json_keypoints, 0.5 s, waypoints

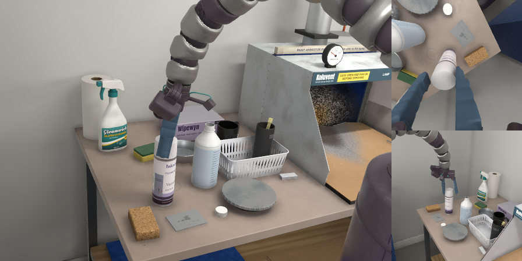R 625 259 186, 7 12 -99, -87 49 0, 79. Camera -292 635 710, 81 -42 -41, -42 -90 9
{"arm": {"points": [616.3, 243.8, 304.5, 668.1, 234.7, 185.9, 581.8, 282.7, 185.7]}}

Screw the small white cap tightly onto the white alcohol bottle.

{"arm": {"points": [611.8, 245.6, 364.3, 663.6, 236.5, 245.6, 577.3, 284.5, 245.4]}}
